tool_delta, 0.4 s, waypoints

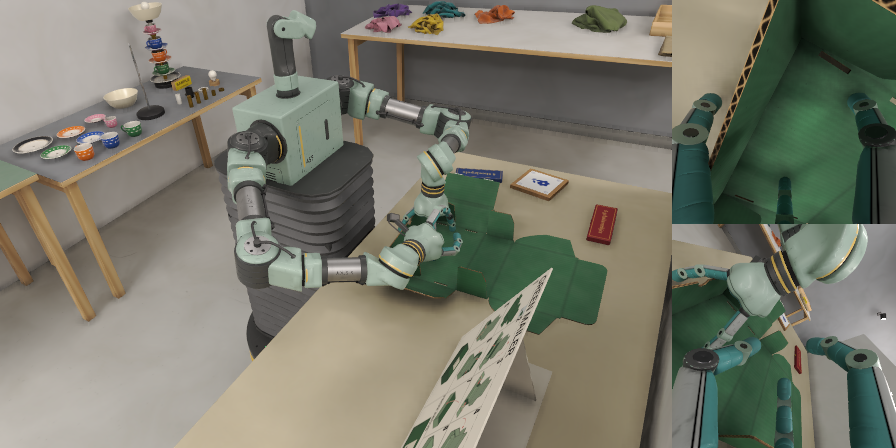R 199 724 983, 58 17 80, 75 -50 -43, 59, tips 0 -38 146, 32 19 146, -32 19 146. L 185 861 1124, -5 100 2, 88 3 48, 142, tips 0 84 146, 72 -41 146, -71 -40 147. Base. Camera 878, -5 58 82, 100 8 0

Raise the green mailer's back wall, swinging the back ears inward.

R482539503495502539501t500501500i500500500m500500500 L500502508501503499493t500495502i499501500m501503501 B500500500
